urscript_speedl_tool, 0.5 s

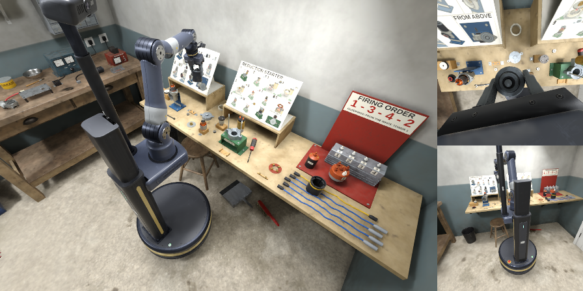R -131 591 1187, 13 98 14, 88 -5 -47, 56. Base. Camera 1771, 0 73 69, 100 0 0

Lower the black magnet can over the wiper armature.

speedl(in_tool([0.001, -0.270, 0.014, 0.10, 0.30, -0.14]), a=5)
rq_move(148)
set_base([0.000, 0.000, 0.000])
